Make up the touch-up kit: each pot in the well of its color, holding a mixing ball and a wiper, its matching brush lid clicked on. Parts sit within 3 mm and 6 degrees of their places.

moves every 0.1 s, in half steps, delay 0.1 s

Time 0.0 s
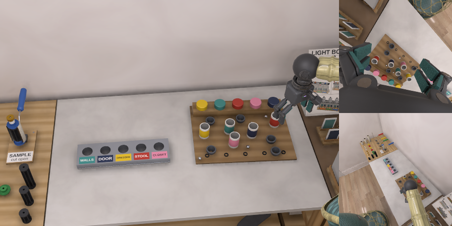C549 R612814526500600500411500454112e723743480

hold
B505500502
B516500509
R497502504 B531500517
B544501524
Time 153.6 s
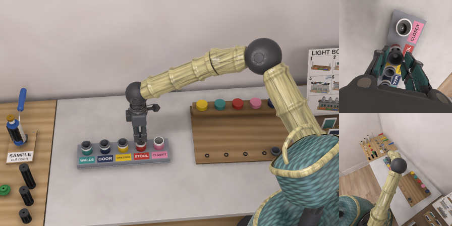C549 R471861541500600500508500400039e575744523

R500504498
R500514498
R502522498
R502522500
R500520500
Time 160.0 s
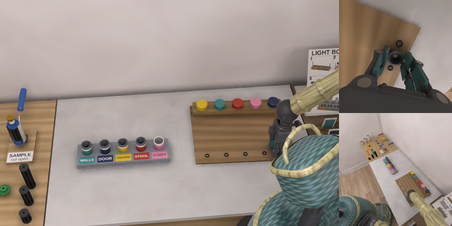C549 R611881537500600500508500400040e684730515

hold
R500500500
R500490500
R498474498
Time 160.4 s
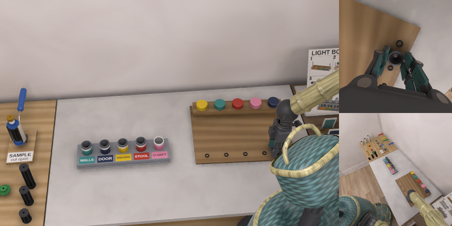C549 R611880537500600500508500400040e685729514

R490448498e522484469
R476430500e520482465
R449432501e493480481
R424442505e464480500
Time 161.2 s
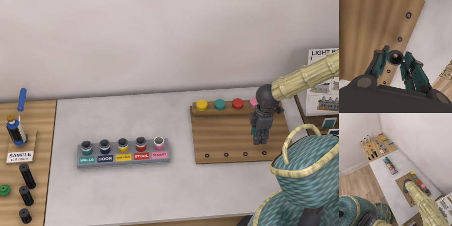C549 R584860538501600500508500400040e669721513

R393500505
R395500506e409504531
R395500506e412508527
R395500506e408508524
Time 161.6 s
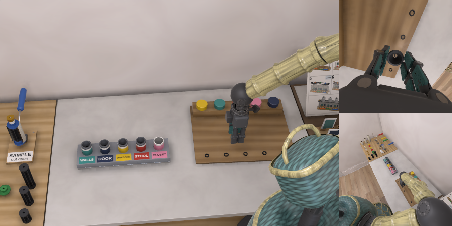C549 R561860539501600500508500400040e648721520

R393500505e409508520
R393500505e410512516
R393502507e410516514
R395502508e412518513
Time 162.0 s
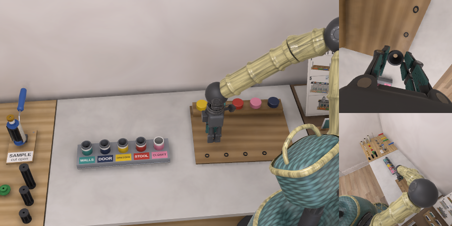C549 R538860540501600500508500400040e628723523

R393500505e413520509
R395500506e417522508
R393500505e416524505
R395500506e418526504
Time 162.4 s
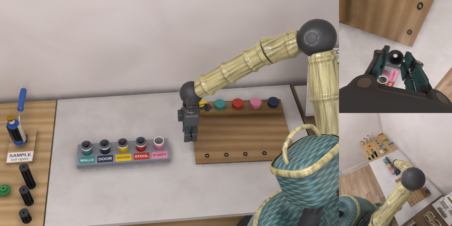C549 R515860541501600500508500400040e608728525

R402502505e425528501
R410500506e431528500
R424500505e443524498
R442500504e456518498
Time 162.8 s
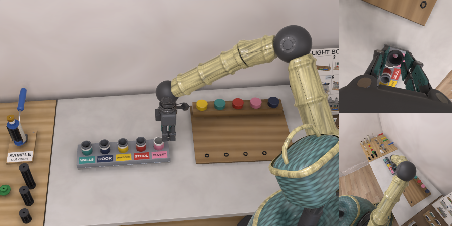C549 R495860542500600500508499400040e593734525

R461500501e472512499
R477500502e482508499
R490500500e492504499
Re498500500
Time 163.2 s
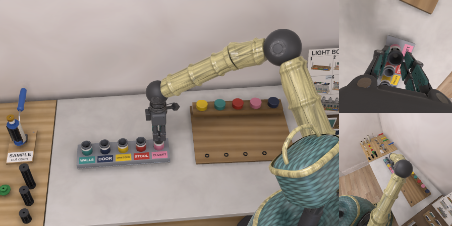C549 R489860542500600500508500400040e589736524

hold
hold
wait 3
R500504500
R502514500
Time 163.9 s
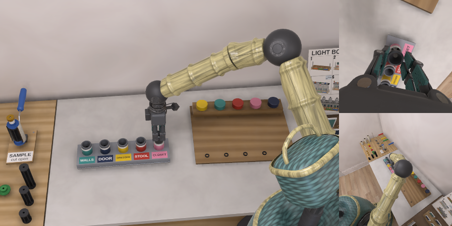C549 R489860542500600500508500400040e588736524

R502522500
R500524500
R500522500
R500520500
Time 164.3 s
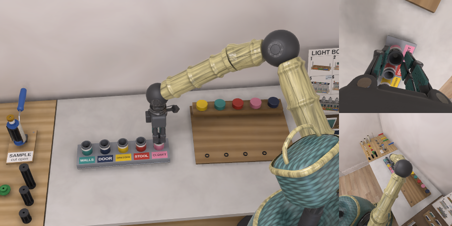C549 R489865542500600500508500400040e587738525

R500516500
R500514500
R500510500
hold
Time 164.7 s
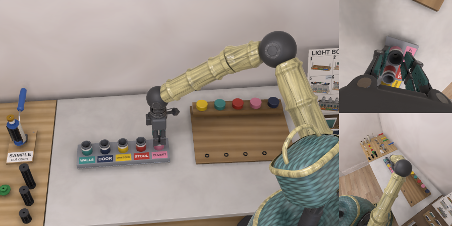C549 R489869542500600500508500400040e586739526

hold
hold
R500502500502500498518
R500500500
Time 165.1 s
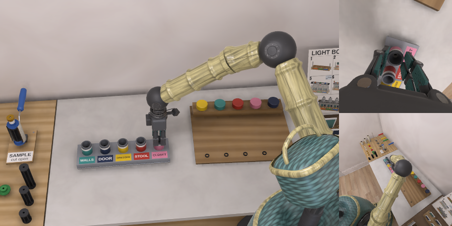C549 R489869542500600500508500400046e585739525

R498496498500500500500
R500492500
R502486502
R507480507500500500508
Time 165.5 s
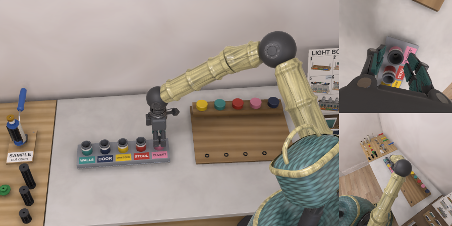C549 R490867542500600500508500400058e586738525

R524480527
R544484548
R559490565500502500500
R566494573e564506530
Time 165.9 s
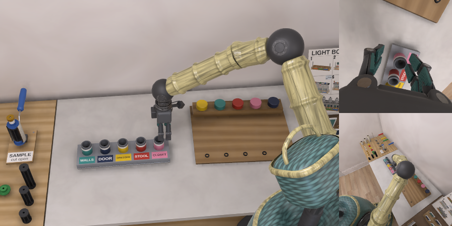C549 R498864552500600500507500400066e595737528

R566494573e565510532
R568498575500502500500e562510527
R568500575e559512525
R568500575e557514522
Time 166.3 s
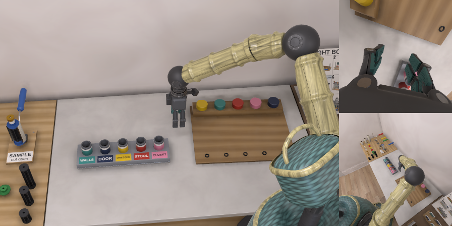C549 R513863569500600500507500400066e609740535

R568498575e555514520
R566500573500502500500e553514520
R563500570e547516519
R556502563e542516516
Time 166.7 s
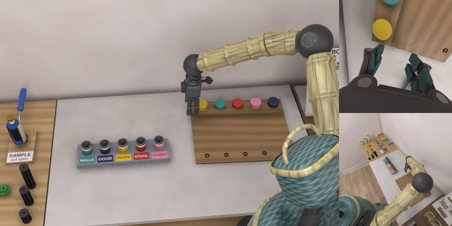C549 R528863585499600499506500400066e621743539

R546504551e532516514
R535504541502502498500e525512510
R524506527e513508506
R514506515e506504503
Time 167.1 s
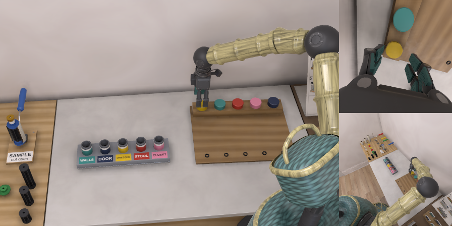C549 R536864594500600500505500400066e627746542

hold
R500500500
hold
hold
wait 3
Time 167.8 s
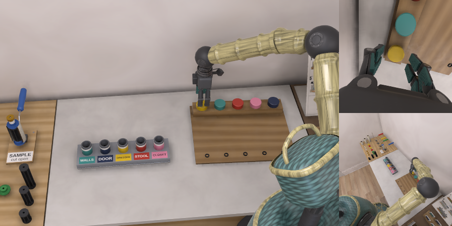C549 R537865595500600500505500400066e627746542

hold
hold
R498498500
hold
R498498498
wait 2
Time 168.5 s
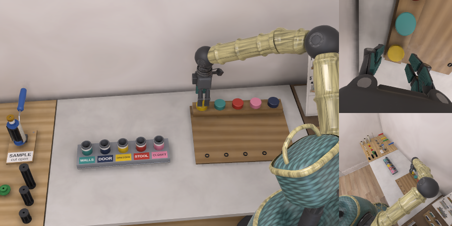C549 R537865595500600500505500400066e627746542

R500510498
R500522498
R500536498
R500540498
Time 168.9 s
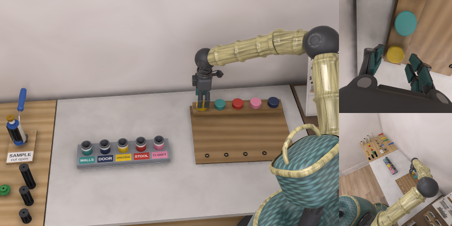C549 R537869595500600500505500400066e625748543

R500532498
R500520500
hold
hold
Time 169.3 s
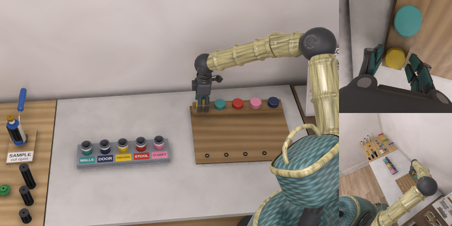C549 R537875595500600500505500400066e624750544

R500498500500500500474
R500500498
hold
R500500500
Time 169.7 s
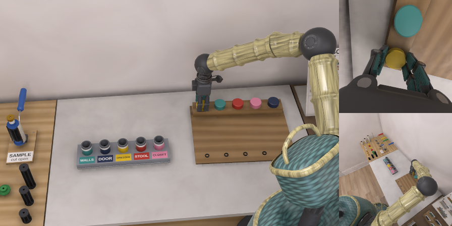C549 R537874595500600500505500400048e624750544

hold
hold
R500488500
R500470500
R500440498
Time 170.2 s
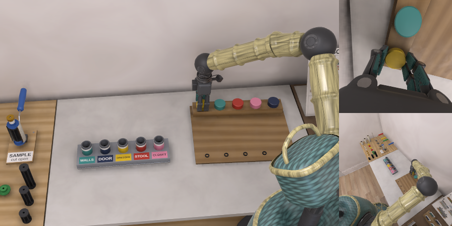C549 R537872595500600500505500400048e625749543

R495420495e521472483
R471424481e503472482
R445442464
R424470450500498500500
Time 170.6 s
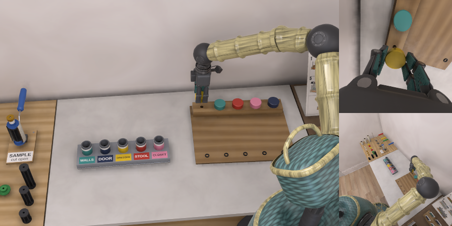C549 R531857591500600500505500400048e625742539

R411490441
R407500439
R409500439e429500485
R408500437500498500500e429504485
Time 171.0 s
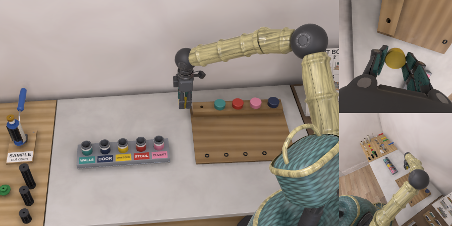C549 R511855578500600500506500400048e609740535

R407500439
R407500441
R407500439
R409498439
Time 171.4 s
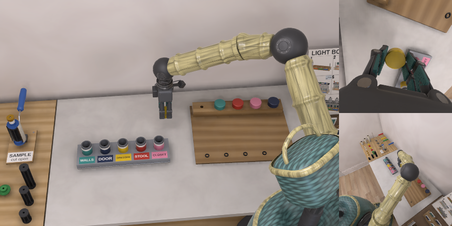C549 R491855564500600500506500400048e592741530

R409500439500498502500e431514478
R407500439e431518478
R409500441e428518473
R411500441
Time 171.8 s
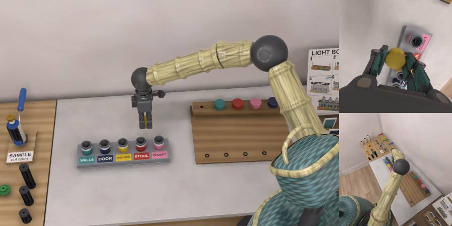C549 R471855551500600500507500400048e576744524

R418500445500498500500
R431500455
R447502466
R464502475
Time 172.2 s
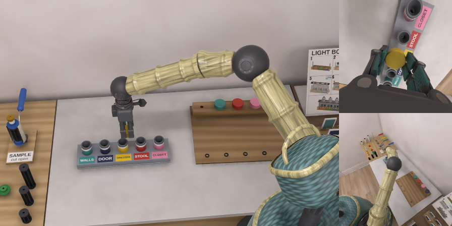C549 R455856541500600500508500400048e563748517

R478500484
R491500494
hold
hold
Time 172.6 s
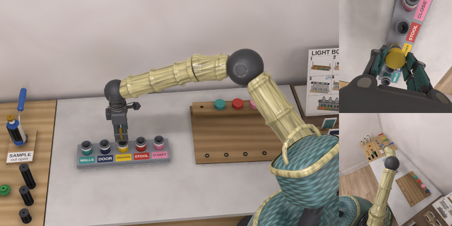C549 R452856539500600500508500400048e560748516

hold
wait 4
R500500498
R498510498
R498520500
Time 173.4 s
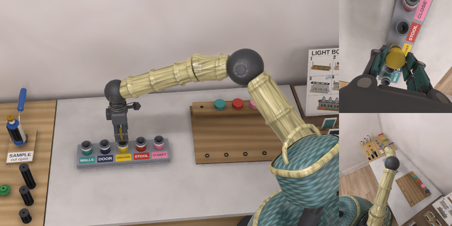C549 R452857539500600500508500400048e560749516

R498532500
R498538500
R500536500
R500526500
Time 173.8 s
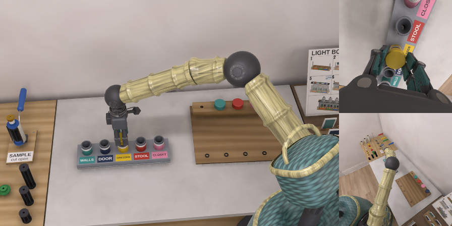C549 R452864539500600500508500400048e558752517

R500522498
R500520498
R500522500
R500520500
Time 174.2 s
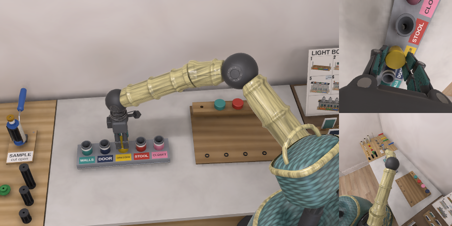C549 R452869539500600500508500400048e557754517

R500518500
R500520500
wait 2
R500510500
R500502500500500500518
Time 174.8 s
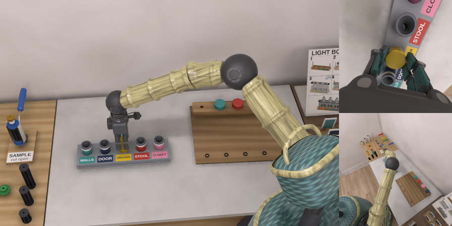C549 R452870539500600500508500400048e556755517

R500500500
R500496500
hold
R500492500
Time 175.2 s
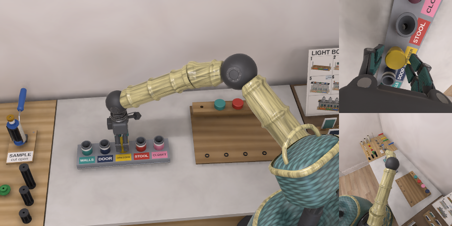C549 R452869539500600500508500400066e556754517

R500484500
R504474501
R528470513
R556474530
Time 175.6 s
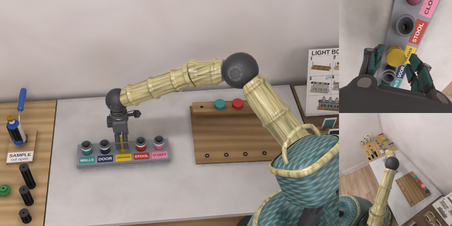C549 R453865539500600500508500400066e559751517

R579480545e568468530
R589490548e575472534
R593494549500502500500e578474532
R593498549
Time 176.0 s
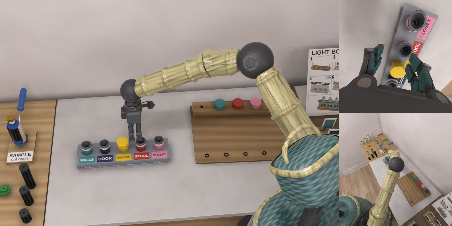C549 R470862549499600500508500400066e575744524

R593498549
R594500551
R594500551
R593498549e577492526
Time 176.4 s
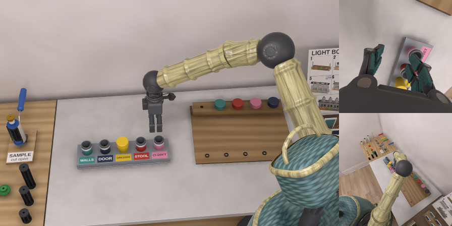C549 R491862560499600500507500400066e591740529

R593500549e579496526
R592500551500502500500
R591500549
R593498549
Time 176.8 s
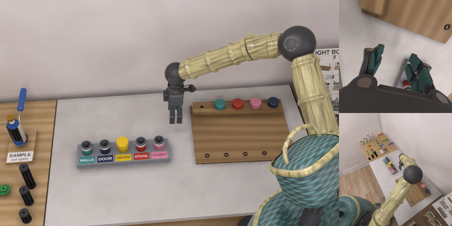C549 R511862571499600500506500400066e609739534

R592498551e574502515
R594500551e576506516
R593502549498502498500e573506513
R591500551e571506511
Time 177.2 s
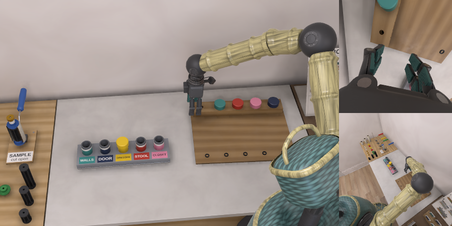C549 R532862582499600500506500400066e626739537

R587502548e568508508
R580504543e562510507
R565508536e548510504
R550508527e534508504
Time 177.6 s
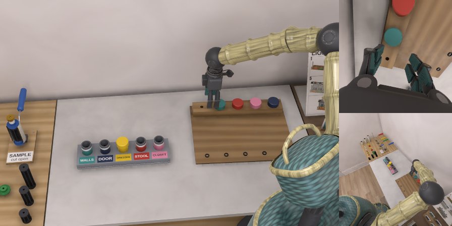C549 R550863593499600499506499400066e639742539

R531510518e520506504
R517508509e510504502
Re504502501
hold
